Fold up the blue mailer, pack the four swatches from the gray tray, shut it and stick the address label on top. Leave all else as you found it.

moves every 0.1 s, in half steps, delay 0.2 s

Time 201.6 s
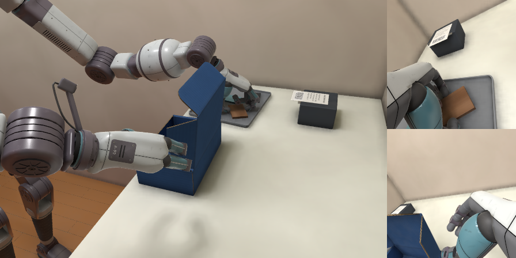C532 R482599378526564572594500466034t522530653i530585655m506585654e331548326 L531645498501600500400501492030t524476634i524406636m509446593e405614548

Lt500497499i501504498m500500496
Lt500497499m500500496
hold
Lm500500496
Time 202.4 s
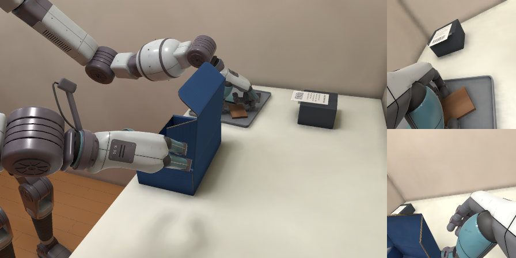C532 R482599378526564572594500467034t522530653i530585655m506585654e331548326 L531645497500600500400500492030t524477635i524406636m509446584e405614548

L499508503
R500502500
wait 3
L499502503
L499496503
L501490502
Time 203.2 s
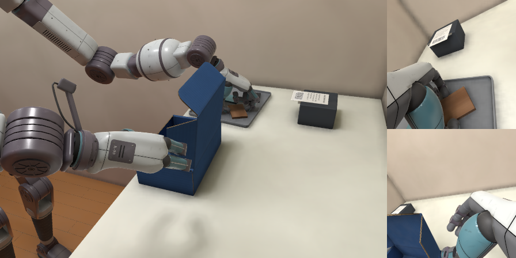C532 R482599378526564572594500466034t522530653i530585655m506585654e331548326 L531645497501600500400501492030t524477635i524407636m509445582e405614548

L500484500
L500482500m500499499
L500482500
L500480500
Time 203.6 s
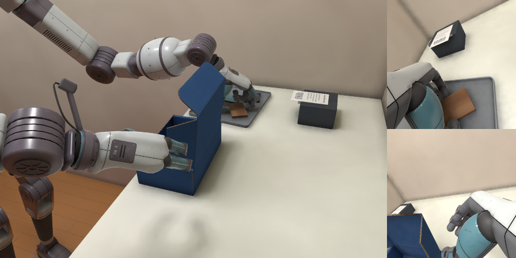C532 R482599378526564572594500467034t522530653i530585655m506585654e331548326 L531643498500600500400500492031t524477636i524407637m509445582e405614548

L500480500
L500478500
L500476500
L500484500
